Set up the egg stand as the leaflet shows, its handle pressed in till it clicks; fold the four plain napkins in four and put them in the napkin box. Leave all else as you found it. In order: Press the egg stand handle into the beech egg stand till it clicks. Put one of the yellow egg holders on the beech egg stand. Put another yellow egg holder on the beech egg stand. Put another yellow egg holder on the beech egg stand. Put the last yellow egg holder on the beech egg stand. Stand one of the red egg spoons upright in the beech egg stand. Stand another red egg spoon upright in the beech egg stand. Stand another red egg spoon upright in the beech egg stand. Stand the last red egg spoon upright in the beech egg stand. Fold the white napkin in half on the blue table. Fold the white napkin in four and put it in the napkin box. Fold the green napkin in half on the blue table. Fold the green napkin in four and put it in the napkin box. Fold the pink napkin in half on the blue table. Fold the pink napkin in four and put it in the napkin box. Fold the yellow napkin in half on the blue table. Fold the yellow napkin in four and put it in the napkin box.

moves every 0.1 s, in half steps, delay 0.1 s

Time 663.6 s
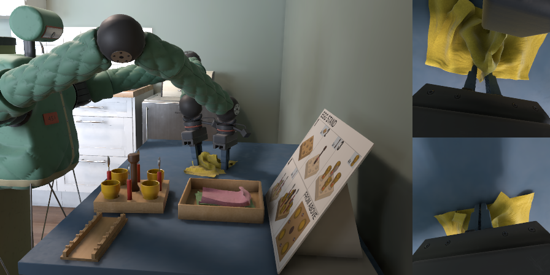C512 R521605585499600499455498411002e447493499 L497604597514599493453500412013e479515722

hold
hold
L499504498500500500494
L499504498500500500494
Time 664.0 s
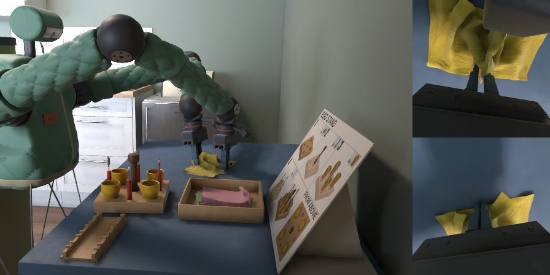C512 R521605585499600499455498411002e447493499 L497604597514599493453500412005e479515722

L497504499
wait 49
R498500496 L497500499
R498494496502502499500 L497496499
R497484499 L497486499500498500500
R497474499502502499500 L497476499500498500495
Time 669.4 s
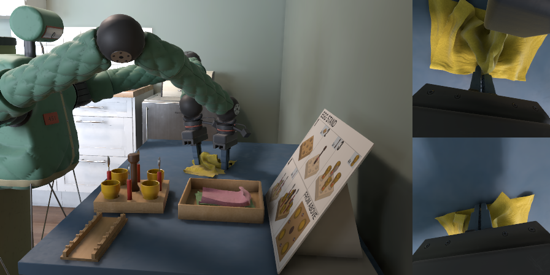C512 R521604585499600499455499411002e447493498 L497603597514599493454500411004e479515722

R497466499 L497468499
R497462499502500499500 L497464499
R497462499 L499462498
R497462499 L499462498
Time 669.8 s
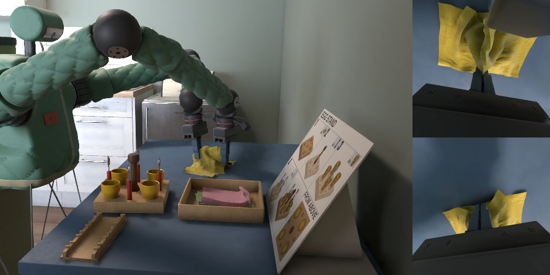C512 R521596585500600500454500411002e445490496 L497596597514599493454500411002e478512723

R497462499 L497464499e497486495
R499462498 L497462499
R498462496 L497462499
R496462497 L499462498
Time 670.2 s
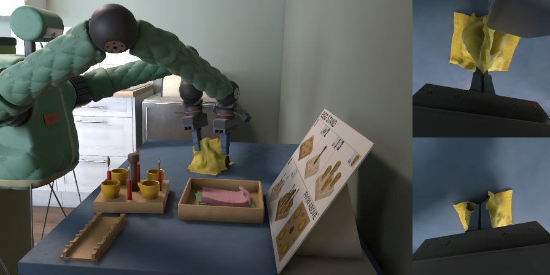C512 R521589584500600500454500411002e443487496 L497589597514599493454500411002e476508724

R497462499 L498462496
R497462499 L496462497
R499464498 L497464499502498499500
R499464498 L499462498
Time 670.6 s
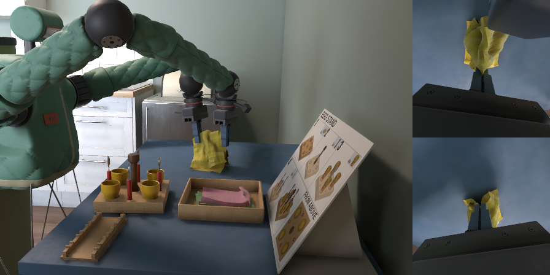C512 R521581584500600500454500411002e441484495 L497582597514599493454500411002e475505724

R499464498501498502500e501498506 L500462496500498500500e500484491
R501462497500496500500 L501464493500496500500
R503462496500494500500 L501464490500494500500
R504464495500494500500 L500464488500492500500
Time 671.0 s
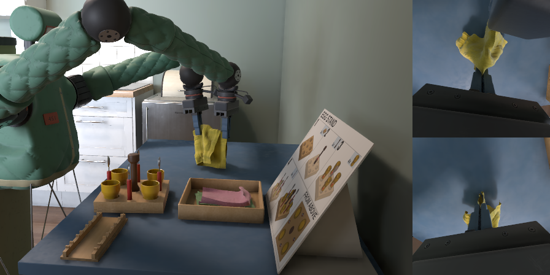C512 R521574584499600500457500410002e439481495 L498574596514599494457500410002e474501723

R506468494502492499500 L500468488500492500500
R504474495500492500500 L501472490500494500500
R503480496500494500500 L502478492499494498500
R501486497 L500486496
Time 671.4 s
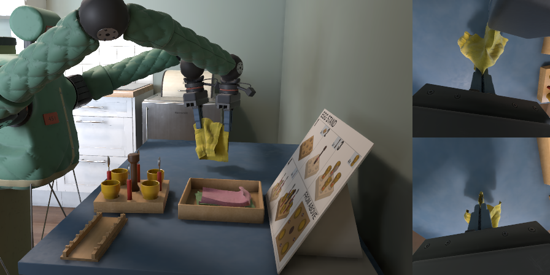C512 R523569583499600501461500408002e438480495 L498569594514599494462500408002e474499721

R499492498
hold
hold
hold
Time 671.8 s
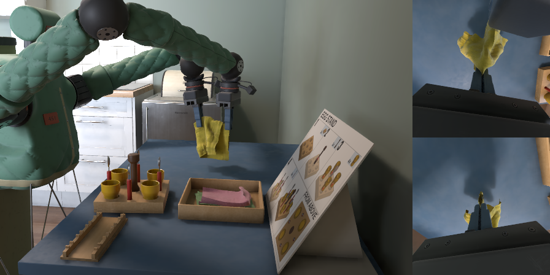C512 R523568583499600501462500408002e438480495 L498568594515599494462500407002e474498721

hold
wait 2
R499494494500498500500 L500494491500498500500
R502492487500496500500 L503492485500496500500
R506488478500494500500 L505488472500494500500
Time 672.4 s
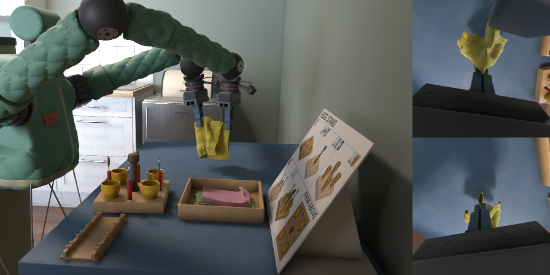C512 R523568583499600500462500407002e438480494 L499568593515599494463500407002e474498720

R510484469500490500500 L506484460497492499500e515494460
R513482461501488502500 L510482451496488497500e517492452
R515480457501488502500 L511480446495488498500e519496446
R516482455501488502500 L512482443495488498500e519500446
